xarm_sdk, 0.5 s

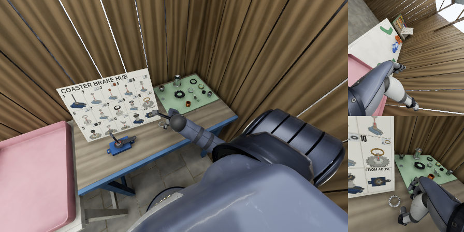R 461 -250 898, 30 24 -93, 65 -76 1, 31, tips 16 15 108, 16 79 109, 6 43 74, -10 40 66, -22 39 60. L 476 444 1338, 100 1 7, -2 -92 40, 96, tips 15 12 123, 21 -106 124, 4 -106 125, -13 -107 122, -28 -104 102. Base. Head -36 55. Camera 109 -43 1518, 47 -34 -82, -59 -80 0
right.set_servo_cartesian([461.3, -250.1, 897.7, 179.2, -22.2, 40.5])
right.set_gripper_position(279)
right.move_thumb(15.7, 14.7, 108.1)
right.move_index(15.5, 78.9, 109.3)
right.move_middle(6.0, 43.4, 74.2)
right.move_ring(-10.2, 39.9, 65.9)
right.move_little(-21.8, 39.3, 59.6)
left.set_servo_cartesian([476.4, 443.6, 1338.4, 80.2, -66.1, 99.5])
left.set_gripper_position(850)
left.move_thumb(15.0, 12.0, 123.1)
left.move_index(21.1, -105.7, 124.2)
left.move_middle(4.0, -106.2, 125.3)
left.move_ring(-12.6, -106.9, 121.5)
left.move_little(-28.2, -104.4, 102.2)
base.move(0.0, 0.0, 0.0)
head.move(-36.4, 54.6)

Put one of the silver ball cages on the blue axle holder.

right.set_servo_cartesian([480.0, -232.2, 864.9, 179.2, -22.2, 40.6])
right.set_gripper_position(281)
right.move_thumb(15.6, 14.5, 108.0)
right.move_index(15.3, 79.0, 109.3)
right.move_middle(6.0, 43.4, 74.3)
right.move_ring(-10.3, 39.9, 66.0)
right.move_little(-21.5, 39.3, 59.7)
left.set_servo_cartesian([476.4, 443.6, 1338.5, 80.1, -66.1, 99.5])
base.move(-0.1, 0.0, 0.0)
head.move(-36.3, 54.6)
